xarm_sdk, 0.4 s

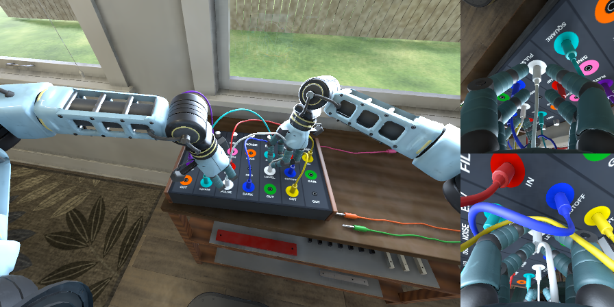R 508 -62 104, -13 23 -97, -86 -51 0, 3, tips 19 -10 131, 19 9 131, -19 11 131, -19 -10 131. L 412 89 122, 19 -18 -96, 70 71 0, 19, tips 18 18 131, 19 -18 131, -19 -17 131, -19 18 131. Base. Camera 131 14 537, 66 12 -75, 18 -98 0
right.set_servo_cartesian([508.0, -62.1, 104.1, -179.9, 15.1, -59.6])
right.set_gripper_position(26)
right.move_thumb(18.6, -10.4, 130.8)
right.move_index(18.6, 9.2, 131.1)
right.move_middle(-18.6, 10.6, 131.2)
right.move_ring(-18.6, -10.1, 131.3)
left.set_servo_cartesian([411.5, 89.2, 122.5, -180.0, 15.2, 135.5])
left.set_gripper_position(146)
left.move_thumb(18.5, 17.7, 131.3)
left.move_index(18.6, -17.7, 131.2)
left.move_middle(-18.6, -17.4, 131.2)
left.move_ring(-18.6, 18.0, 131.2)
base.move(0.0, 0.0, 0.0)

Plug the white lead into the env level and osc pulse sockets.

right.set_servo_cartesian([508.2, -62.1, 97.6, -179.9, 15.1, -59.7])
right.set_gripper_position(0)
right.move_thumb(18.6, -3.2, 130.9)
right.move_index(18.6, 1.9, 131.3)
right.move_middle(-18.6, 10.6, 130.2)
right.move_ring(-18.6, -9.1, 131.3)
left.set_servo_cartesian([411.6, 89.3, 122.2, -179.9, 15.2, 135.5])
left.move_thumb(18.5, 18.2, 131.5)
left.move_index(18.6, -17.4, 131.1)
left.move_middle(-18.6, -17.3, 131.3)
left.move_ring(-18.6, 18.1, 131.6)
base.move(0.0, 0.1, 0.0)
